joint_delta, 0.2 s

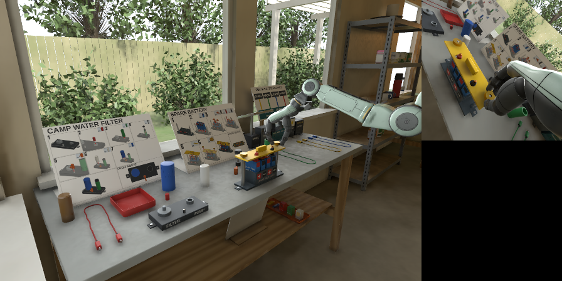R joints 9 27 83 15 -76 -26, 740 -32 151, 1 -1 -100, 95 30 1, 20, tips 19 35 148, 30 75 149, 8 73 150, -14 52 67. Torso joints 690. Base. Camera 304 1008 481, 59 -76 -28, -79 -61 -1

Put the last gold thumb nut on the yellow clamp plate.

R500500499500501500505t500497500i500502500m500501500r500500500 B500500500
